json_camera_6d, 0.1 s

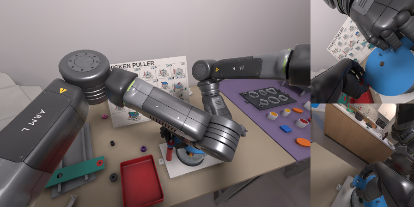R 229 94 495, 9 76 64, 26 60 -75, 30, tips 16 25 124, 24 70 125, 7 70 125, -11 42 56, -22 42 51. L 71 131 467, -20 71 68, 28 70 -65, 28, tips 15 -26 124, 21 -69 125, 4 -68 125, -12 -60 120, -28 -66 110. Base. Camera 546, 0 -75 -66
{"right": {"position": [0.229, 0.094, 0.495], "rotation": [0.962, -0.231, 0.145, 0.259, 0.603, -0.754], "gripper": 0.030, "thumb": [0.016, 0.025, 0.124], "index": [0.024, 0.070, 0.125], "middle": [0.007, 0.070, 0.125], "ring": [-0.011, 0.042, 0.056], "little": [-0.022, 0.042, 0.051]}, "left": {"position": [0.071, 0.131, 0.467], "rotation": [0.938, -0.063, 0.340, 0.283, 0.704, -0.651], "gripper": 0.028, "thumb": [0.015, -0.026, 0.124], "index": [0.021, -0.069, 0.125], "middle": [0.004, -0.068, 0.125], "ring": [-0.012, -0.060, 0.120], "little": [-0.028, -0.066, 0.110]}, "base": [0.000, 0.000, 0.000]}

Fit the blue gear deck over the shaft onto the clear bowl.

{"right": {"position": [0.230, 0.094, 0.495], "rotation": [0.963, -0.226, 0.149, 0.258, 0.603, -0.755], "gripper": 0.015, "thumb": [0.017, 0.041, 0.120], "index": [0.023, 0.063, 0.124], "middle": [0.006, 0.063, 0.123], "ring": [-0.010, 0.042, 0.056], "little": [-0.021, 0.041, 0.051]}, "left": {"position": [0.072, 0.131, 0.466], "rotation": [0.936, -0.075, 0.344, 0.294, 0.704, -0.647], "gripper": 0.013, "thumb": [0.024, -0.063, 0.108], "index": [0.020, -0.044, 0.116], "middle": [0.004, -0.059, 0.122], "ring": [-0.012, -0.060, 0.120], "little": [-0.028, -0.066, 0.109]}, "base": [0.000, 0.000, 0.000]}
